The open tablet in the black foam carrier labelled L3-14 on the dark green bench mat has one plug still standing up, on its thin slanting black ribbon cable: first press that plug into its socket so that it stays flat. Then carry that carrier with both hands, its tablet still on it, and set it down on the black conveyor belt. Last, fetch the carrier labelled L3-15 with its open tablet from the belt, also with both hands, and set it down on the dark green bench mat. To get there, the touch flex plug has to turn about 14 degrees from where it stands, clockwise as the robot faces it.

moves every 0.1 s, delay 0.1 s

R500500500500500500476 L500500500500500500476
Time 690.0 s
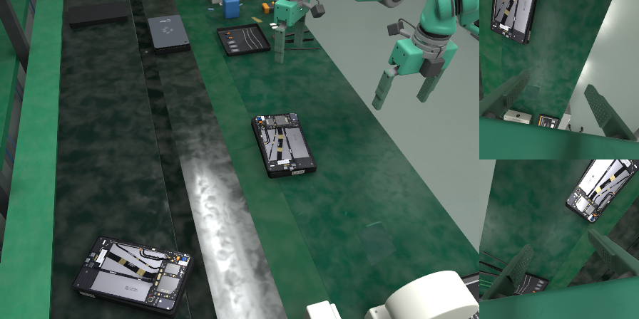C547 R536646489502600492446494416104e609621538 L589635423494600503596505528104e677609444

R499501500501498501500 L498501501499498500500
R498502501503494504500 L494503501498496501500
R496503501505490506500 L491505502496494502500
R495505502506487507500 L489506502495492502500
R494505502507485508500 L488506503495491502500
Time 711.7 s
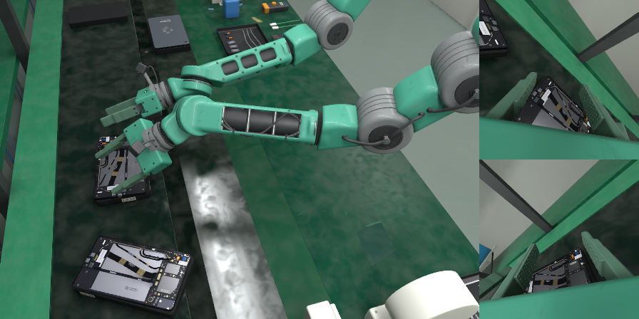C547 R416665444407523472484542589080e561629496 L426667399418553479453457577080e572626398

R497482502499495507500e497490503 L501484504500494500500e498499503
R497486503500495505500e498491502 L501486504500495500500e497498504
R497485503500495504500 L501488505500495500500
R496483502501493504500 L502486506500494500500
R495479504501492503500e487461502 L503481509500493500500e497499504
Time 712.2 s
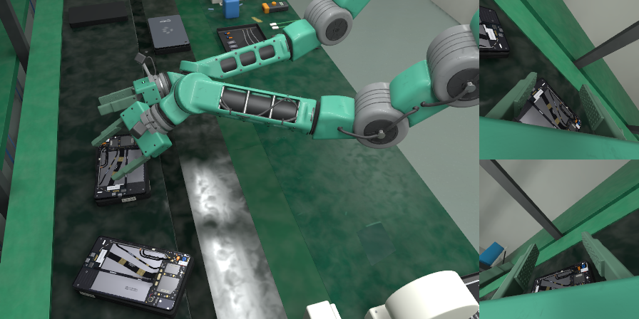C547 R415656445407511464471540587080e560626497 L427660402420553471445457572080e570624401

R493477507502491502500 L503476513500492500500
R491470509503489501500 L504473516500490500500
R488467511506486499500 L505471522500489500500
R488474512508485495500 L506471527500489500500
R487478513508484493500e474466510 L507474528500489500500
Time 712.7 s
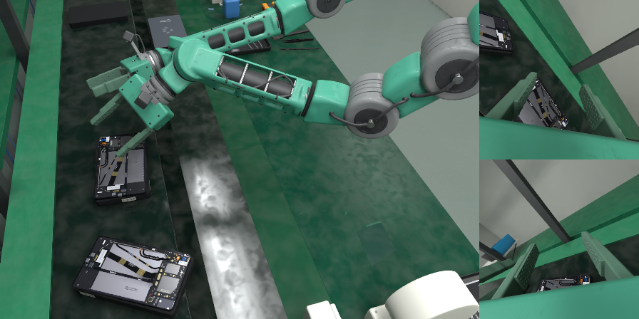C547 R411644448415512449455535582080e552606500 L429647409425553459435456562080e567622406

R488483513508485492500e474479510 L507478527500490500500
R489490513509486490500e473483509 L507484525500492499500
R490491512509487489500 L506486523500493500500
R491495513509488488500 L505491521500493500500
R493497512509489488500 L504492520500494500500
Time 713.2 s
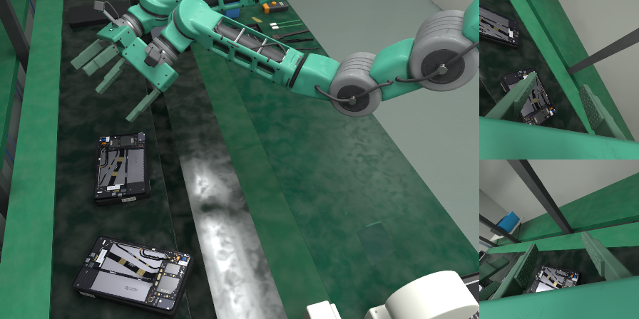C547 R405636455434532432440532573080e539593505 L433637422433553448426456551080e561616416

R496499509508491489500 L504495516500495500500
R497499506506493491500 L503497511500497500500
R499500503503496494500 L502499505
hold
hold
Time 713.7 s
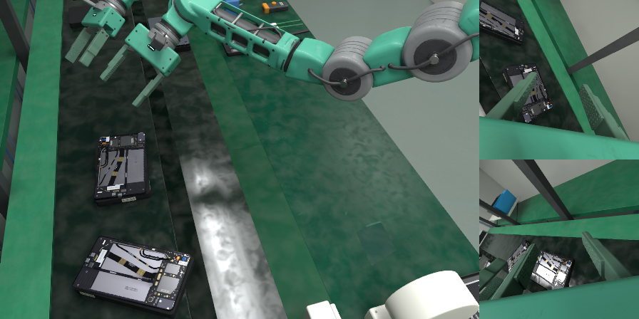C547 R403635459451549428435534568080e527585507 L435634429436552443423456546080e558611421

hold
hold
B500501503
B500502513
B499505527
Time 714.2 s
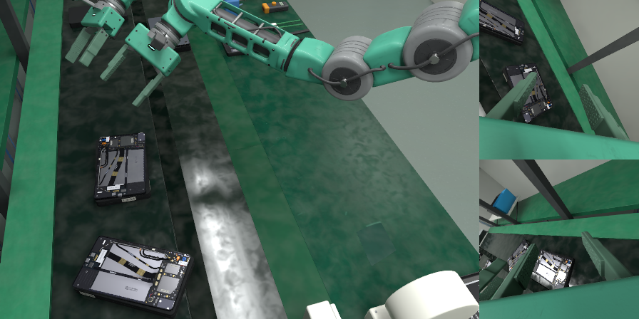C547 R403635459451550428435535568080e526584507 L435634429437552443423456546080e558611421

B499508542
B499511555
B500512565
L500500499 B500513571
B500514574
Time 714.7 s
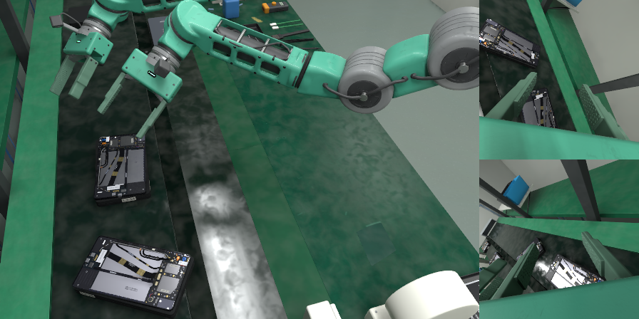C547 R405635422464549421425535556080e519584489 L442634398447552434416456532080e565611409

B501514571
B501513567
B500511560
B500509550
B500507536
